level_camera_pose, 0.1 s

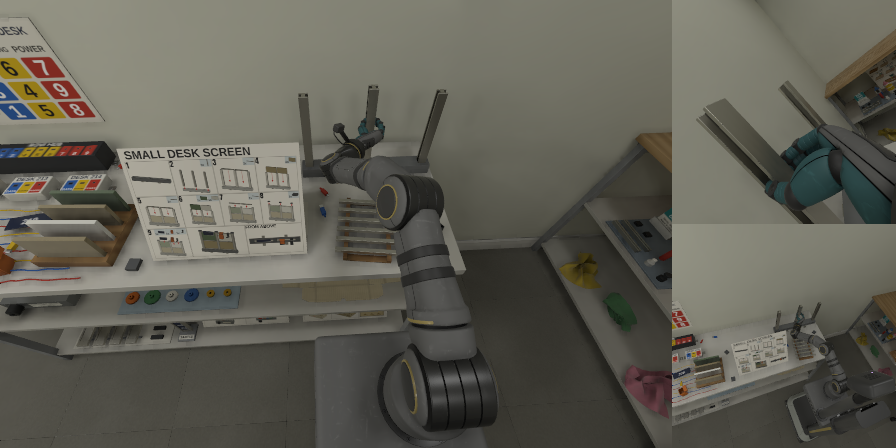R 100 495 737, -2 1 100, 100 1 2, 12, tips 13 28 104, 16 53 105, 4 51 104. Base. Camera 694, 0 81 59, 100 0 0
R525624434498501600600501502012t500500500i500500500m500500500 B500500500

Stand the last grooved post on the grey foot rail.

R525625434498500600600501502000t504517494i500485494m500494497
